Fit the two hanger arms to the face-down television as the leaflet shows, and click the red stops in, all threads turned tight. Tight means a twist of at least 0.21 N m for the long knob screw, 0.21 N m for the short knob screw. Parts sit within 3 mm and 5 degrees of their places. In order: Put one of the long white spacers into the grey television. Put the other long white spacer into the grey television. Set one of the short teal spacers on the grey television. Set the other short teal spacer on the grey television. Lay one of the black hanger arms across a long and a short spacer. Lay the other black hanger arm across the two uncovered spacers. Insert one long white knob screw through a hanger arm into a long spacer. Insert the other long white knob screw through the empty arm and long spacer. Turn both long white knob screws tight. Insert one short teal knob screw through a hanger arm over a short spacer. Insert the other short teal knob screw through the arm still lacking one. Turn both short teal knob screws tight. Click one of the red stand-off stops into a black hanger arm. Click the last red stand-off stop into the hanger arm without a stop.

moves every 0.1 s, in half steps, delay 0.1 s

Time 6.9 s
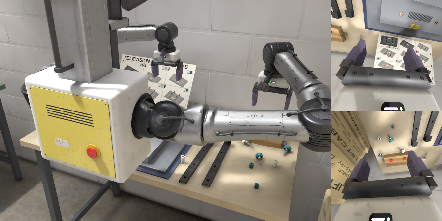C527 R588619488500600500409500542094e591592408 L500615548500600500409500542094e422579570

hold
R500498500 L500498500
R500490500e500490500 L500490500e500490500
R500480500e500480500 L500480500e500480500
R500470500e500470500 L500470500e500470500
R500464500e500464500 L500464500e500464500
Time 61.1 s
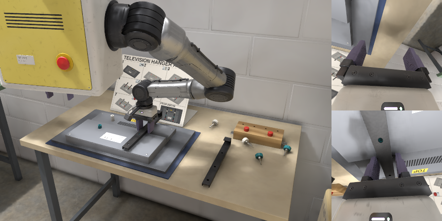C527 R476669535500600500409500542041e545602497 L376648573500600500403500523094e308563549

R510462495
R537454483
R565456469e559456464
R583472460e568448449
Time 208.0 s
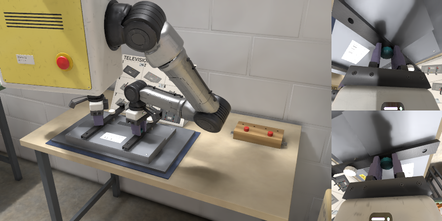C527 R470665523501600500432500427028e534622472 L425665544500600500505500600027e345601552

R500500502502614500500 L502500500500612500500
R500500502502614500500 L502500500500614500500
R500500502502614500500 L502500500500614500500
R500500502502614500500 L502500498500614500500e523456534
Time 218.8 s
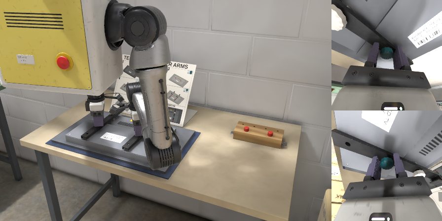C527 R470665523500600499480501598043e496637448 L425665544500600500514500401041e366570571

hold
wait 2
R502480500 L500478500
R508460501500496500500 L498454502500496500500
R538458505500484502500e541496513 L487430509500484500500
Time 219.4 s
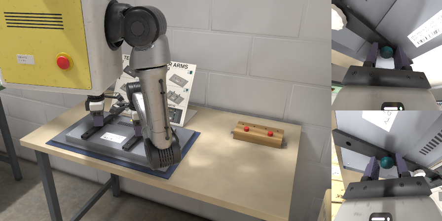C527 R471662523500600499480501598043e496637449 L425662543500600500514500401041e365567572

R572466506500474504500e571490512 L473422516500468500500
R592478505498468506500 L460442525500452500500
R596492505496466506500 L448470530498440500500
R594498507498464506500e602466504 L443488532500434500500
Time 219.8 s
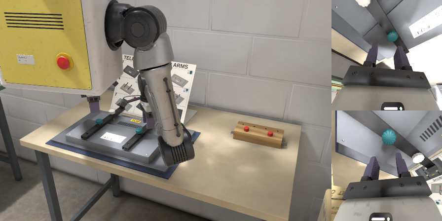C527 R484656524497600499463500593043e508635450 L420649547500600500536500407041e355560573

R596500507498464506500e630446508 L443498532500434500500
R600500506496464504500e644428511 L445502532500434500500
R598500504496466504500e624424510 L443502534500434500500
R596500503496466506500 L441500534500436500500
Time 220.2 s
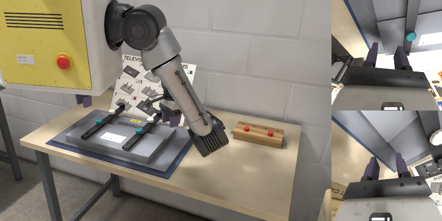C527 R508656525494600494437501577043e541619451 L406647555500600500580500440041e334560566

R596500505496466506500 L441500532500436502500
R596500505496466504500 L443500532500434502500
R598500506496464502500 L445500534500434500500
R596500505496464502500 L443502532500436500500
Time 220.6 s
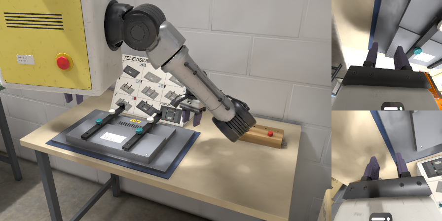C527 R529656526492599489419500558043e554608451 L393647563500600500599500487041e321560559

R596500505494466504500 L443500532500436500500
R596500505494466502500 L445500532500436500500
R596500505494464502500 L450500530500440500500e468492475
R596500503494464502500 L460500521500454500500
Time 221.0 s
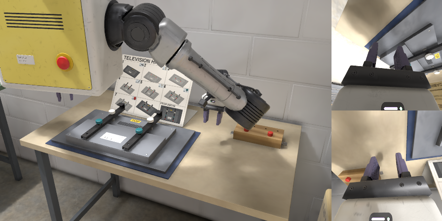C527 R550656527494598483406500535043e561600454 L381647570500600499594500535041e312559553

R600498506494464500500 L473500516502468500500
R600498506494464500500 L485500509500484500500
R598498506494464500500
R598500506494464500500
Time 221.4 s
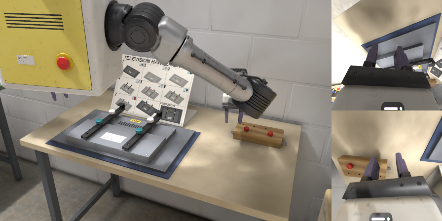C527 R572656527498597478400500508043e565594459 L376647573501600499584500554041e309559551

R598500506494466500500
R598500506494464498500
R598504506494464498500
R592518507496466498500
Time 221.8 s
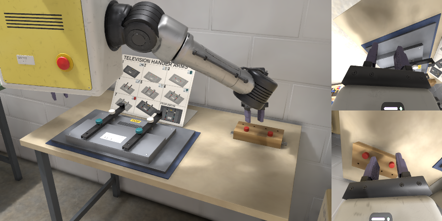C527 R591656528504596474401500484043e566591464 L376647573501600500585500553041e309559551

R582534506496470498500
R552542504496480498500
R522540504498490498500
R504526502
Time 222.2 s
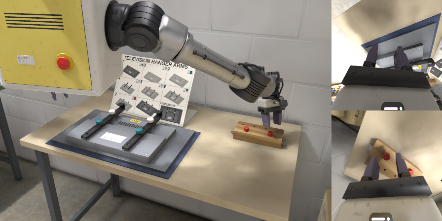C527 R609663529510595472407499464043e563592477 L376647573501600500585500553041e309559551

hold
hold
hold
R500516500
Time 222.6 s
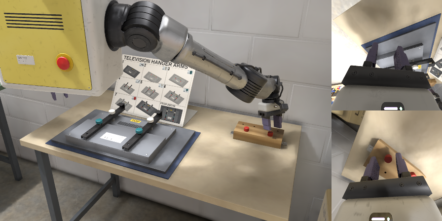C527 R609665529511595472407500463043e563593477 L376647573501600500585500553041e310559551

R498532500
R496534500
R498526500
R502514500
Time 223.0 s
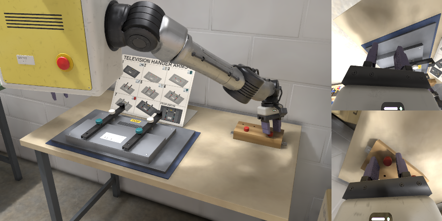C527 R609671529511595472407500463043e560595481 L376647573501600500585500553041e309559551

hold
R500500500
hold
R500500500500500500460
R500500500500500500460
R500500500500500500460
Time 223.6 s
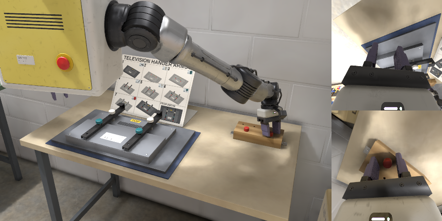C527 R609672529511595472407500463043e560595481 L376647573501600500585500553041e310559551

hold
R500500500500500500464
hold
R500500500
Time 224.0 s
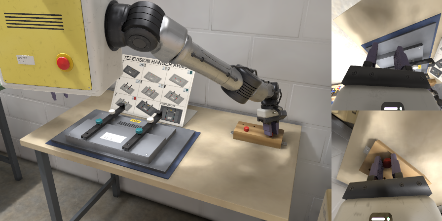C527 R609672529511595472407500463021e560595481 L376647573501600500585500553041e309559551

hold
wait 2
R500486500
R496470500
R482452497
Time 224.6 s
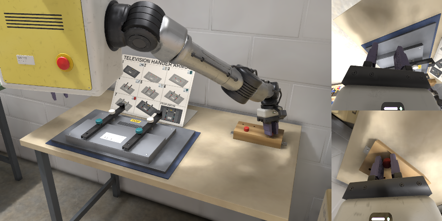C527 R609671529511595472407500463020e560595480 L376647573501600500585500553041e309559551

R462440493
R435450487
R409468483
R395488480
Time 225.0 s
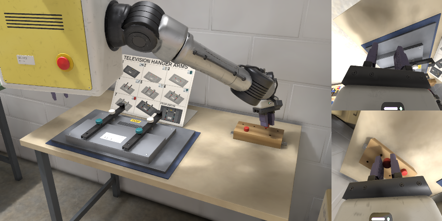C527 R598659527512595472407501463020e566591465 L376647573501600499585500553041e310559551

R393496480
R393500482
R395502482
R393502482
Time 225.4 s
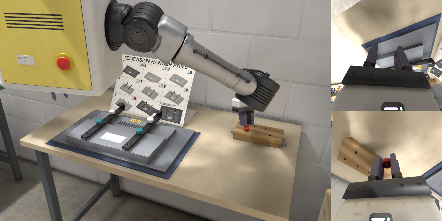C527 R575658523512595472407501463020e566593456 L376647573501600499585500553041e309559551

R393502480e483524481
R395502480
R395502482
R395502482
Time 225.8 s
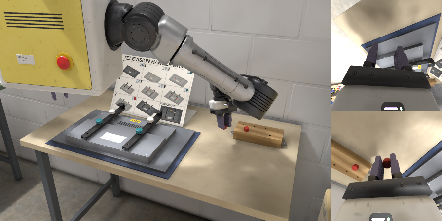C527 R554658520511595472407500463020e563596454 L376647573501600500585500553041e310558551

R393500482
R393500482
R395502482e479526516
R397502482e486516527
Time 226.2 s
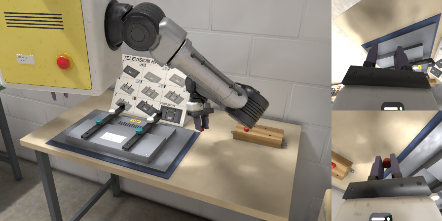C527 R528658515511595472407500463020e557605455 L376647573501600499585500553041e310558551

R397500482e489510537
R395500482e488510547
R395500482e484510555
R395500482e477512562
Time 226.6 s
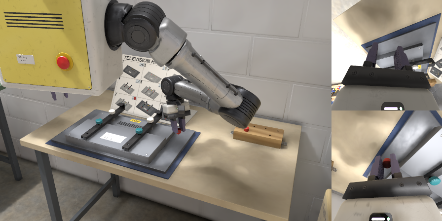C527 R505658511512595472407501463020e553608465 L376648573501600500585500553041e310558551

R397500482e471514568
R395500482e464516573
R395500482e456514579
R397500482e450510580
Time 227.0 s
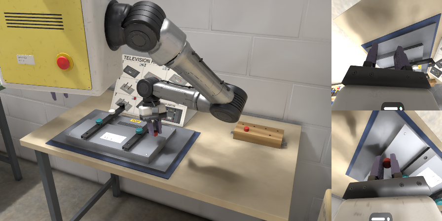C527 R482658508512595472407501463020e546611481 L376648573501600499585500553041e310558551

R405502483e448506578
R427504486e455504563
R450506492e465508535
R476504496
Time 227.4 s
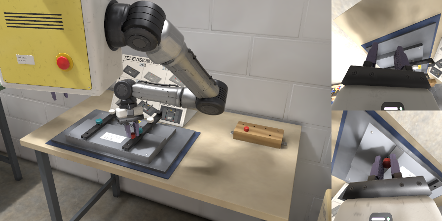C527 R463659504512595472407501462020e536613495 L376647573500600500585500553041e310559551

hold
R500500500
hold
hold
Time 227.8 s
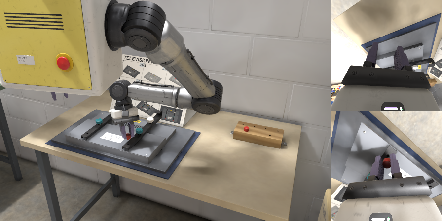C527 R462659504511595472407500463020e535613495 L376647573501600500585500553041e310558551

hold
R502510494
R503520488
R503522490
